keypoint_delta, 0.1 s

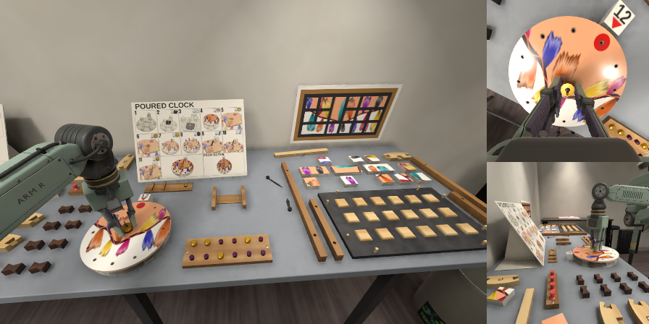R -313 432 351, 0 100 0, 78 0 63, 22. Base. Camera 1364, 0 55 83, 100 0 0

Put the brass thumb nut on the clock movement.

R500502500517500514483500486 B500500500
